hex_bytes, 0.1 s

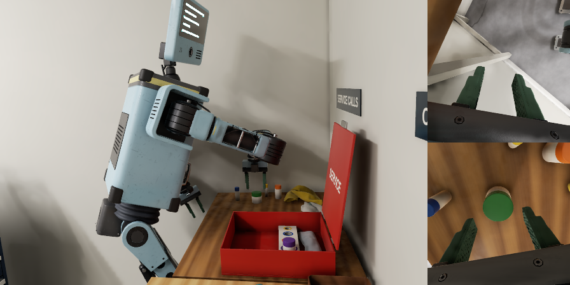R 165 446 1472, 0 100 1, 98 0 -18, 64. L -112 578 1531, 41 91 -7, -90 39 -20, 39. Base. Camera 1285, -1 16 99, 100 6 0

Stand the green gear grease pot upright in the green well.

8008008008008008006A2800800800800800800A49800800800
